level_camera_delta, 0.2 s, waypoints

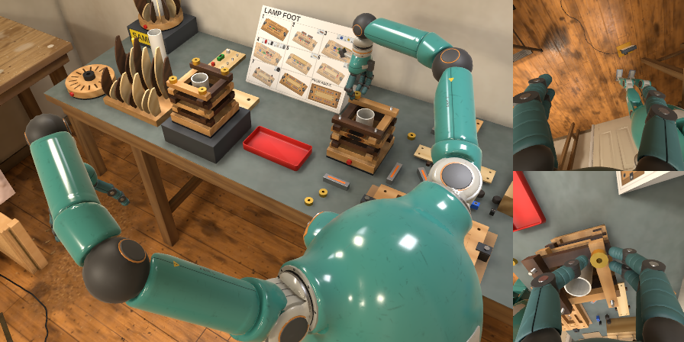R 278 924 1211, 0 100 0, 71 0 71, 30, tips 0 -24 145, 12 23 147, -12 23 146. L -391 754 601, 0 100 1, 84 -1 54, 126, tips 0 75 145, 12 -74 147, -12 -74 147. Base. Camera 1112, -4 73 69, 100 5 0

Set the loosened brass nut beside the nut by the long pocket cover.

R500501501500557499501t500500500i500500500m500500500 L500500500 B500500500
